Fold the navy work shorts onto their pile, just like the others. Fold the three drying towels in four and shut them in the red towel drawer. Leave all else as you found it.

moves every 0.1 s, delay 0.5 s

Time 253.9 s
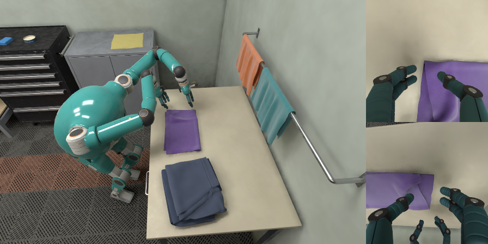C548 R476733499544589495494508599052t500465645i512534647m488534647e456693428 L516735501532594488504487401040t500529645i512471647m488472646e459683572

R494500502500499500500 L494500504 B505502494
R495500502500499500500 L495500502500499500500 B504502496
R497500501 L497500502 B502501497
hold
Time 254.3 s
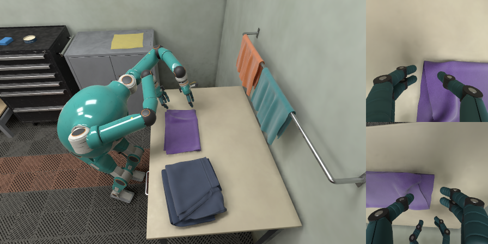C548 R476733498545589495495509599052t500465645i512534647m488534647e458693428 L516735501532594488504487401040t500529645i512471647m488472646e461682573

hold
hold
hold
R500501500501504501500t500504500i500496500m500496500e500496498
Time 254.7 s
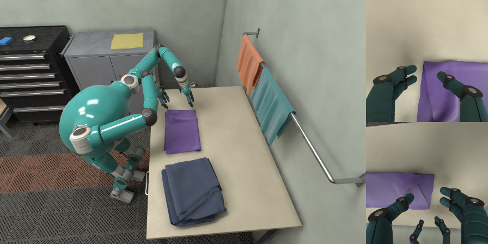C548 R476733498544589494495509599052t500465645i512534647m488534647e459693428 L517735501532594488504486401040t500529645i512471647m488472646e462681574

R500501499502508502500i500497500m500497500e499489499
R501502497504512503500t500511498i500491499m500491499e500486498
R501502497505515503500t500503500i500498500m500498500e499488497
R501503497505517504500t500509498i500492499m500492499e499491499 Le500500500
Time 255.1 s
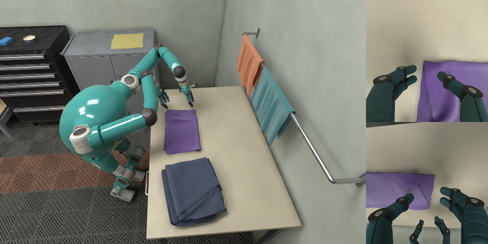C548 R476733498544589494495509599052t500465645i512534647m488534647e459693428 L516735501532594488504486401040t500529645i512471647m488472646e462681574

R501502497505517504500t500497501i500501500m500501500e499491498
R501503497505517504500e499490497
R501503497506517504500e499489498
R501503497506517504500
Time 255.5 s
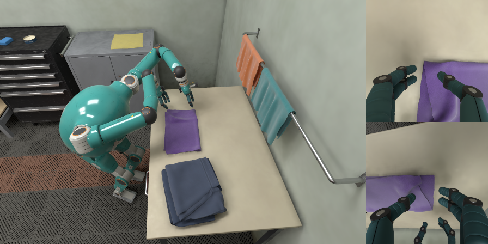C548 R476734497541591493508505600039t500472645i512528646m488528646e459689428 L516735501532594488504486401040t500529645i512471647m488472646e462681574

R501502496505516504500
R501502496505516504500
R501503497505516504500
R501503497505517503500
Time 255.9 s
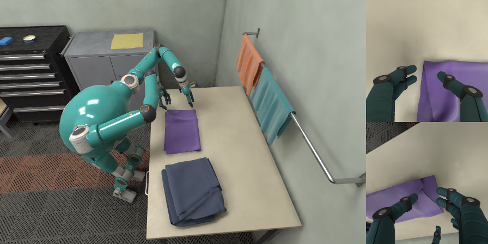C548 R477735496534594490533498594039t500471645i512528646m488527646e458684427 L516735501532594488504486401040t500529645i512471647m488472646e462682574

R501503497505517503500
R501503496505517504500
R501503496505516504500
R501503496506516504500
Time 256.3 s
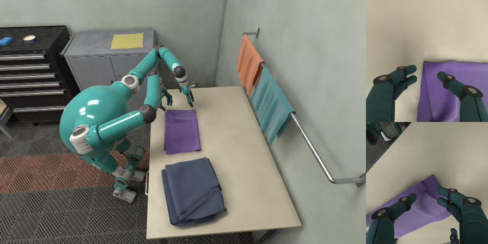C548 R477736494525596491558493581041t500470646i512529646m488528646e459686425 L516735501532594488504486401040t500529645i512471647m488472646e462682574

R501502497506517504500
R501503497505517504500
R501503497505516503500e503504493
R501502497505515503500
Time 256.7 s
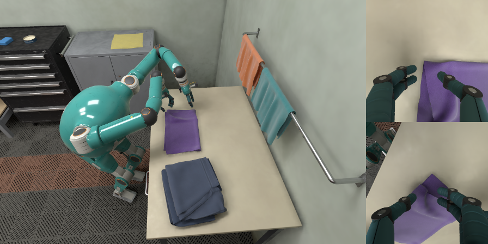C548 R477738493517598493576491564041t500470646i512529646m488528646e460689423 L516735501532594488504486401040t500529645i512471647m488472646e462682574

R501502497504513503500
R501502497503511503500
R500503498502508502500
R500507499
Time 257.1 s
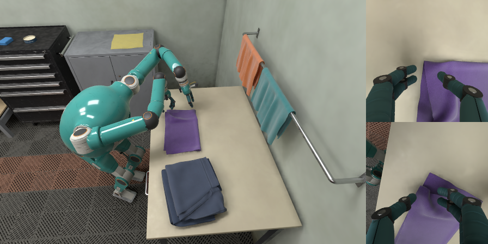C548 R477739492511599497589491545041t500470646i512529646m488528646e462692420 L516735501532594488504486401040t500529645i512471647m488472646e462682574

R500512500501501500500
R500513500
R500511500
R500508500
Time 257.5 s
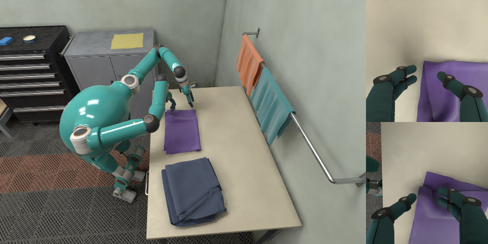C548 R478740491507600501596493527041t500470646i512529646m488528646e463694417 L516735501532594488504486401040t500529645i512471647m488472646e462682574

R500506500
hold
hold
hold
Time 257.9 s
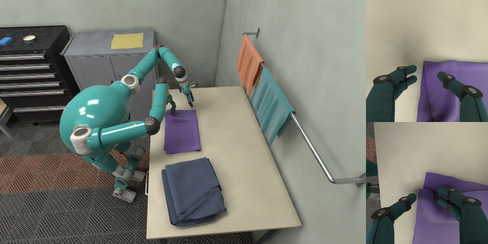C548 R477744490507600502597493525041t500470646i512529646m488528646e463697416 L516735501532594488504486401040t500529645i512471647m488472646e462682574

R499500500t500505500i500496500m500496500
R498500500500500499500
Rt500505500i500496500m500496500
R499500500500500499500t500505500i500496500m500496500
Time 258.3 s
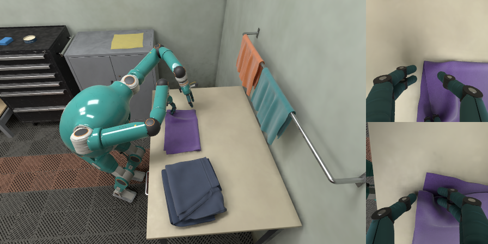C548 R478746490507600502596493525041t500470646i512529646m488528646e463698416 L516735501532594488504486401040t500529645i512471647m488472646e462682574

R499499499500500499500t500505500i500496500m500496500
R498499499500500498500t500505500i500496500m500496500
R498500500501500498500t500505500i500496500m500496500
R499500500501500498500t500505500i500496500m500496500
R499500499501500498500t500505500i500496500m500496500
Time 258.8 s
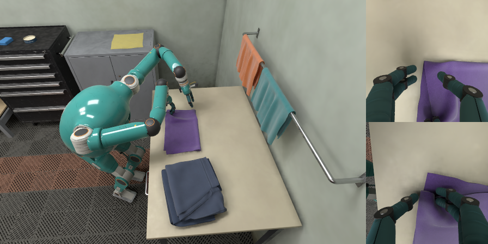C548 R477746490508600502596492525032t500475646i512525646m488524646e463698416 L516735501532594488504486401040t500529645i512471647m488472646e462682574

R498500499501500497500t500505500i500496500m500496500
R498500499501500497500t500505500i500496500m500496500
R498500500501500497500t500505500i500496500m500496500
R498500500501500496500t500505500i500496500m500496500e500494498
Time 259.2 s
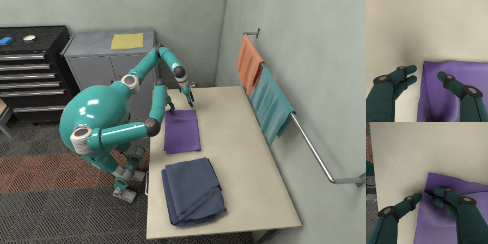C548 R476746490510599503596489525021t500482646i512520646m488520646e464698415 L516735501532594488504486401040t500529645i512471647m488472646e462682574

R498500500501500495500t500505500i500496500m500496500e500493498
R499500499501500496500t500505500i500496500m500495500
Rt500506500i500496500m500495500
R500499500t500506499i500496500m500494499
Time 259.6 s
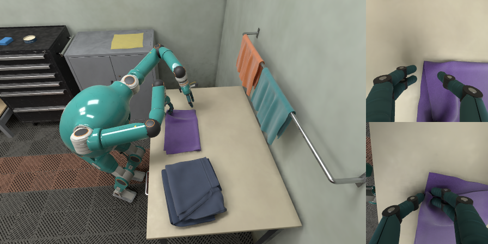C548 R476746490515599504596484525010t500488646i512515646m488515646e464697413 L516735501532594488504486401040t500529645i512471647m488472646e462682574

Rt500506499i500495500m500493499
Rt500502499i500494500m500495499
Ri500494500m500497499
Ri500492499
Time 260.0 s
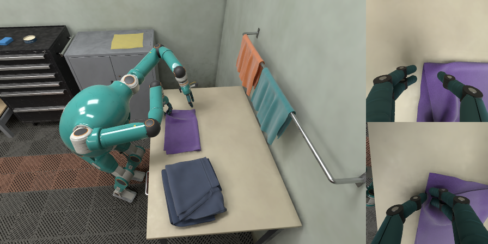C548 R475746490520598506595479525003t500492646i512511646m488513647e464696412 L516735501532594488504486401040t500529645i512471647m488472646e462681574

Ri500492498
Rt500512494i500491495m500490496
R500498501t500521489i500485492m500483493
R500496502t500527484i500480489m500478490
